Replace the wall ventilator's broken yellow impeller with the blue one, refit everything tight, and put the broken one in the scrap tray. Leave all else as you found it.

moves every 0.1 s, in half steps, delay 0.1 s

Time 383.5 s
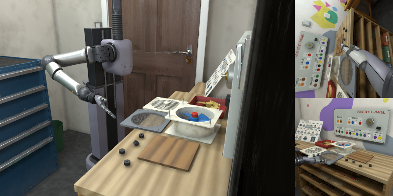C519 R455594512591461491517559421041t558573573i529622578m505631584r481623580e361558567

R491550531547476436500e542506416
R495540526549480437500
R497528520541486449500
R498520514531490465500
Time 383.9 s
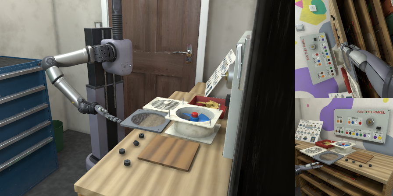C519 R453602517571432486551565444041t558573573i529622578m505631584r481623580e369560552

R498510508516496481500
R499504502507498491500
R502500501
hold
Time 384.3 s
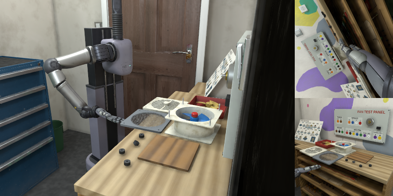C519 R452604518563425481561564452041t558573573i529622578m505631584r481623580e372561548

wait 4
R502498501
hold
hold
hold
R519500493
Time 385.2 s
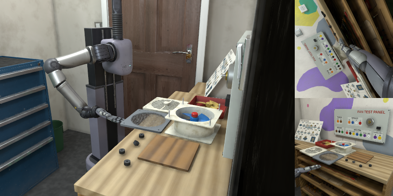C519 R452604518563425481561563452041t558573573i529622578m505631584r481623580e372561548

R535500485
R552500477
R561500475
R567500475
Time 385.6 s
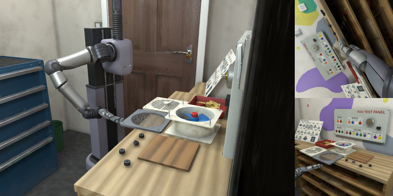C519 R459604515563425481561563452041t558573573i529622578m505631584r481623580e374565548

R567498475
R561498475
R551498481
R535500485
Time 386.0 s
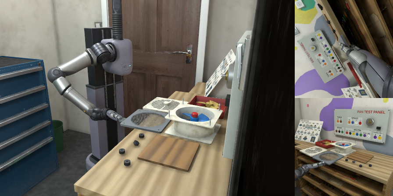C519 R470604510563425481561563452041t558574573i529622578m505631584r481623580e376576550

R524500490
R514500496
hold
hold
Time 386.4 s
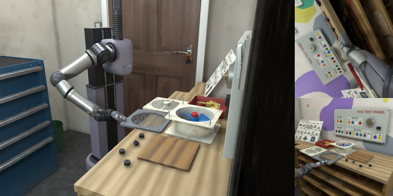C519 R474604509563425481561563452041t558573573i529622578m505631584r481623580e377578550

hold
R500496500504500499500i499496505m500498502r500498502
R500494500509500496500i498489511m500491510r501492509
R499494498514500494500i498489511r501492508
R499494498516502494500i499495505m500494505r501494505
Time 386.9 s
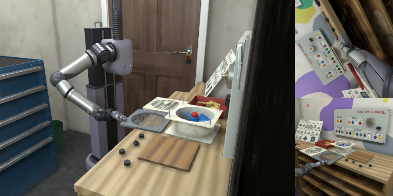C519 R474603508562425478562564454034t558574573i528616586m505624591r482617587e377577550

R499494498514500494500i500497503m500504495r499504495
R501496498514500496500t499501500i499492506m500500499r500501499
R501496498512500495500t497502499i498486510m500493504r500495503
R501496498509500496500t496503499i498482510m500486509r501487508
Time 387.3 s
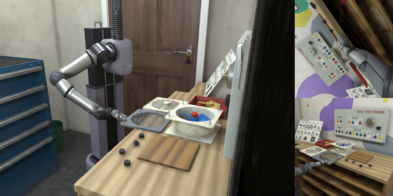C519 R473603507559425471564566460029t557574573i527610591m505620595r482614590e376576550

Ri498483509m500489507r501489506
R502496501t496504498i498483507m500487506r502488505
Rt502499500i503513491m500510493r499509494
R502496501i504519488
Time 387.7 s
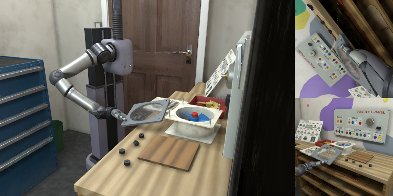C519 R473603507559425469565566462012t556575573i524595600m505605605r484599599e376576549

R502492501i505521485
R501488502i502510491
R501482502i500500499m500501499e494490498
R500472500i499496504
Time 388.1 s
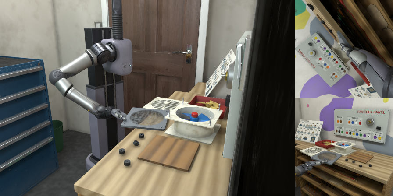C519 R473601507558425469565566462032t558573573i529617585m505619596r482612592e376575549

R500452500i499494505
R499432502i499496504m499499500r500499500e496432476
R503420503t500501500m499498501e485444496
R503416505i499498502
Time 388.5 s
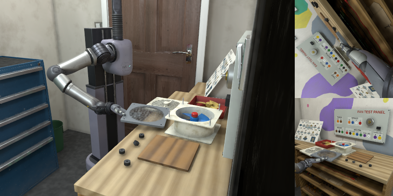C519 R473592507559425469564567462030t558573573i528612589m505619595r482612591e374565546

R503414503t499501499
R504416499t499501499i500498502
R519428493499502498500t500500499i500498502m501500500
R537442487501502496500t499501499r501499501
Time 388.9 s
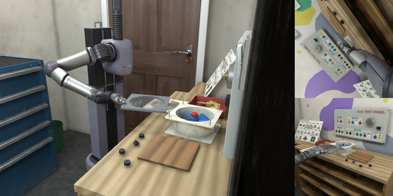C519 R473578507559425468564567462030t558573573i527612590m504619595r482612591e370565552

R560460479502502494500i500497502
R576476471502504494500
R582488467r500499501
R582494465501506498500e644380395
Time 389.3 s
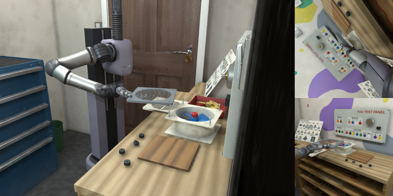C519 R484571503556424467566565462029t558573573i527611591m505619595r482612591e383553536

R586496466501506496500t499502499e648414423
R594498468504504495500
R600498468504504493500r500499501
R601496466504504493500i499498502
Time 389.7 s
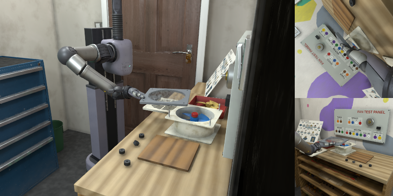C519 R499571496553423465566564460029t558573573i527611591m505619595r482612591e409541524

R596498467502504494500
R590498469502504494500
R576502473503504497500
R558506479503504497500
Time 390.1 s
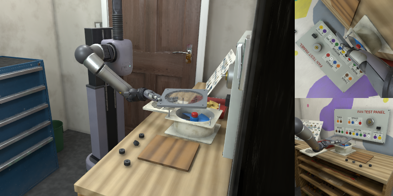C519 R516571489549421462568562459029t558574573i527611591m505619595r482611592e427541522

R537506487
R518502495i500497502r500500499
hold
Rt498501499
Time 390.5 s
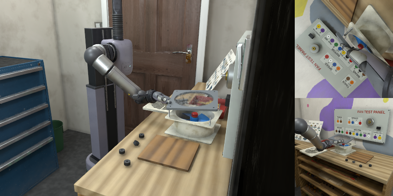C519 R522572487548421461567561459029t558574573i527611591m505619595r482611592e432543522

hold
Ri501497501
hold
Rt498502499
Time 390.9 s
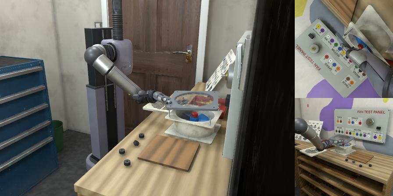C519 R522572487548422461567562459029t557573573i527610590m505619595r482612591e432543522

Rr500500501
Ri500498502
Rt498502499
Rt498503499
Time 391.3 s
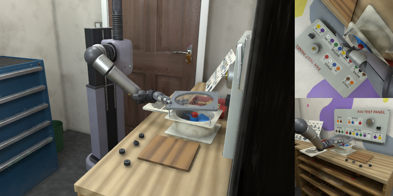C519 R522572487548422461567562459028t557574573i527611590m505619595r482612591e432543522

R497496503
Rt499502499i500497503
Rt500501499
hold
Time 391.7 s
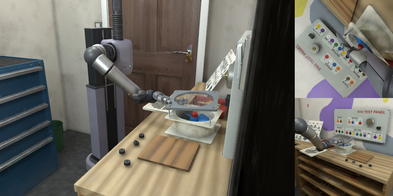C519 R522572487548422461567562459028t557575573i527611590m505619595r482612591e432542522

hold
R503498505500504500500
R505496505500508500500t500501499
R509496507500514500500
R510496507500518500500
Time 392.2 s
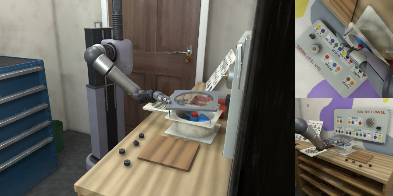C519 R522572487547422459566562457028t558574573i527611591m505619595r482612592e433543522

R510496507501520498500t500501499
R511496505500520500500t500500499
R509496505500516500500
R505498504500512500500
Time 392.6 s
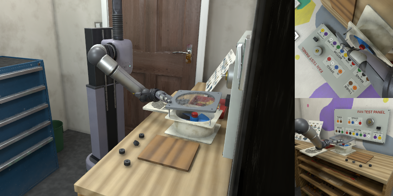C519 R524572488542422454560562450029t558574573i527611591m505619595r482612592e438543523

hold
hold
hold
Rt499501499
R501496504t499502499i499497502
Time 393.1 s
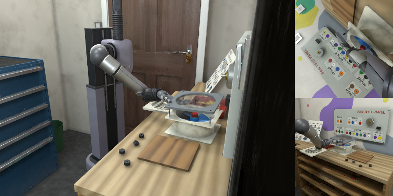C519 R525572488540422452558562448029t558573573i528611591m505619595r482612592e439544523

hold
hold
hold
R501500502
R501502502t500501499
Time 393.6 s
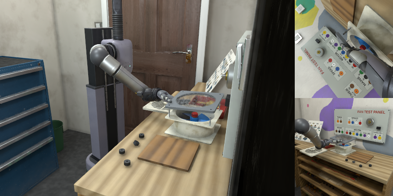C519 R525572488540422452558562448028t557574573i527610591m505619595r482612592e439544523

R501504502502500499500
R499504502
R499506502
R499508502
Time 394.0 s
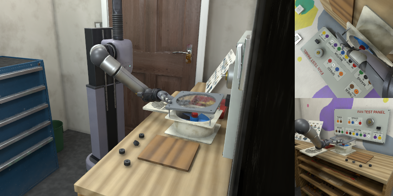C519 R525573488540423451558563448028t558574573i527610591m505619595r482612592e439544523

R501508502
R501506502
R499506502498500499500
R499504504
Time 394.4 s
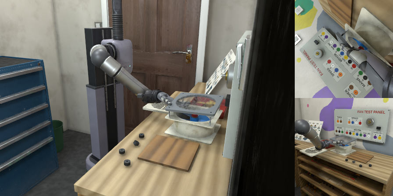C519 R525575488540423451558563449028t558574573i527610591m505619595r482612592e440545523

hold
R501500502
hold
Ri500498501
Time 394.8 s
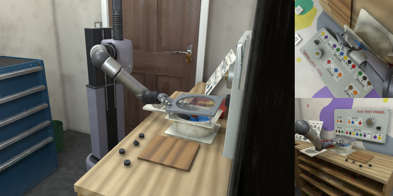C519 R525576488540422451558563448028t558574573i527610591m505619595r482612592e440546523

hold
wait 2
R499498504499502502500i499498502
hold
R501500504499502504500t499500499
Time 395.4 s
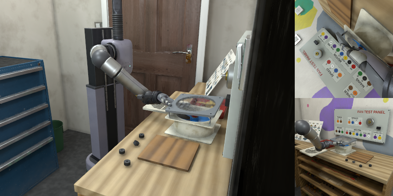C519 R525576488541423451557563448028t558574573i527611590m505619595r482612591e440546523

R503500503498500506500
R503502503498500508500
R503502503498500508500t499501499
R503502505498500508500i500497503
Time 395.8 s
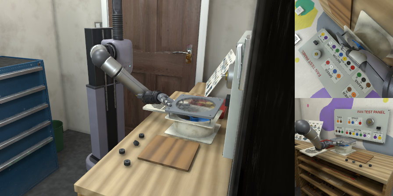C519 R525577488543424452555565447029t557573572i527611590m505619595r482612591e440545523

R503502505496500507500r500499500
R503502503496500507500t500501499
hold
R501500502i500497502
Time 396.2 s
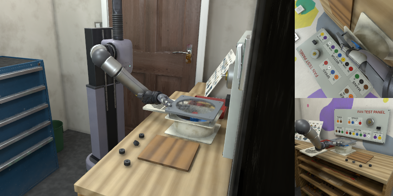C519 R526578488547425453552567446029t557573572i527611591m505619595r482611592e441545523

Rt500501499r500501500
hold
hold
Rt500501500
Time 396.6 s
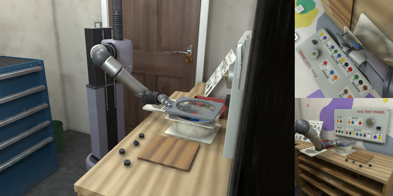C519 R526578488547426453551567446029t558573573i527611591m505619595r482612591e441545523

hold
hold
R501496502503500505500t500501499i500497501
R504498501506500510500
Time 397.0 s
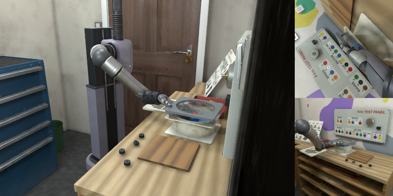C519 R526578488548426453551567446029t558573573i527610591m505619595r482612591e441545523

R507498498508500515500
R507498498510500517500t500501499i499498502
R509496498510500517500
R506496500510500517500
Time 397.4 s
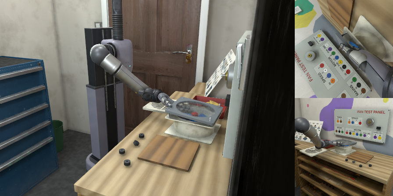C519 R528578487555434449544575450029t558573573i527610591m505619595r482612591e439541524

R491496504512492516500
R473496509513484512500i500499501
R459496513516478509500
R456496515517476507500t499501499i500501500
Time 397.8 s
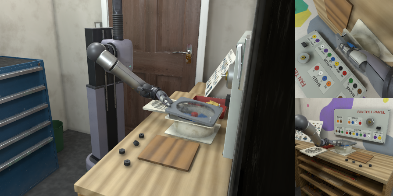C519 R525578488564443448541582460028t558573573i527609592m505619595r482612591e431537523

R463496513515476506500
R472498511513476506500i500501500
R476500510513476506500t500499501
R479500509513478506500i500500499
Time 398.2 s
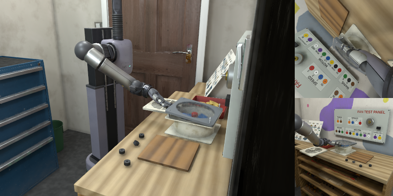C519 R519578490573450454543587474028t557574572i527611591m505619595r482612591e419536523

R483498508509486511500
R492496508506492516500
R498494508503498519500
R498494506505500520500r500499500
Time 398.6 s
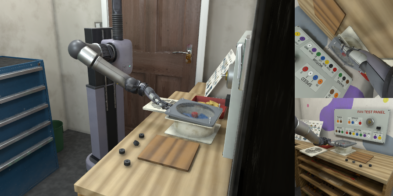C519 R517578491580459456537591482028t557574573i527611590m505618596r482612591e414534525

R498494506507500521500
R499494504510500524500
R501494502512500524500m499502499
R501496502513500527500
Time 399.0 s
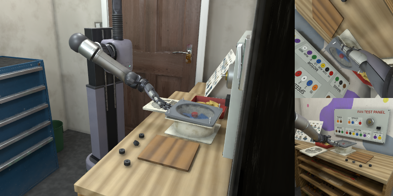C519 R517578491585473455524596487028t557574573i527611590m505617597r482611591e416525527

R501494504513504528500
R500488506510508530500
R499486510507510533500m500499500
R499486510505510533500
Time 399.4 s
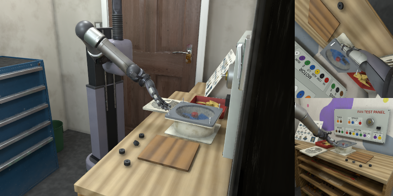C519 R517578492587492451505600493029t557574573i527611590m504619596r482611591e426510534

R500490506504508522500
hold
hold
hold
